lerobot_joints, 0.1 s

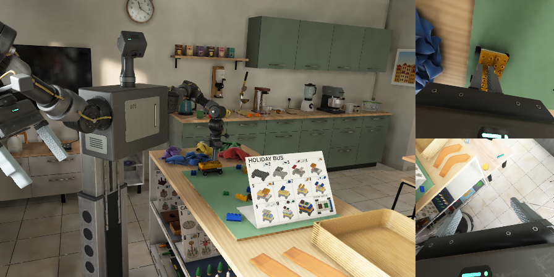R joints -6 123 1 66 -64 55 68, 456 -672 490, 49 27 -83, 40 -91 -6, 110. L joints 78 112 -105 117 -64 -8 -37, 169 617 95, 0 0 -100, 76 -65 0, 13. Torso joints 834. Base. Camera 975 -1013 702, -45 85 -26, 88 48 5
{"right_j1.pos": -5.9, "right_j2.pos": 122.6, "right_j3.pos": 1.1, "right_j4.pos": 66.4, "right_j5.pos": -64.1, "right_j6.pos": 54.6, "right_j7.pos": 67.7, "right_grip.pos": 100, "left_j1.pos": 77.6, "left_j2.pos": 111.6, "left_j3.pos": -105.3, "left_j4.pos": 117.4, "left_j5.pos": -63.7, "left_j6.pos": -7.9, "left_j7.pos": -37.1, "left_grip.pos": 11, "t1.pos": 834.5, "forward.pos": 0.0, "left.pos": 0.0, "turn_left.pos": 0.0}

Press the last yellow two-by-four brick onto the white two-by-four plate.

{"right_j1.pos": -5.9, "right_j2.pos": 122.6, "right_j3.pos": 1.1, "right_j4.pos": 66.4, "right_j5.pos": -64.1, "right_j6.pos": 54.5, "right_j7.pos": 67.8, "right_grip.pos": 100, "left_j1.pos": 77.5, "left_j2.pos": 111.0, "left_j3.pos": -107.0, "left_j4.pos": 116.6, "left_j5.pos": -61.9, "left_j6.pos": -8.4, "left_j7.pos": -37.6, "left_grip.pos": 11, "t1.pos": 834.5, "forward.pos": -0.1, "left.pos": 0.0, "turn_left.pos": 0.0}
